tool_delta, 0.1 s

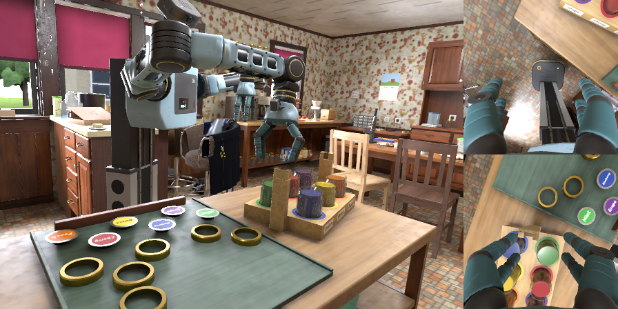R 124 144 773, -9 97 -22, -91 1 41, 69, tips 18 -43 131, 19 42 131, -19 42 131, -19 -42 131. L 55 81 1197, 0 100 0, -27 0 -96, 112, tips 19 66 131, 19 -66 131, -19 -66 131, -19 66 131. Base. Camera 340, 1 19 98, 100 -5 0

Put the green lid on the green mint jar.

R523560506498490504499t500499500m500500500r500499500 L500500500500500500500 B500500500
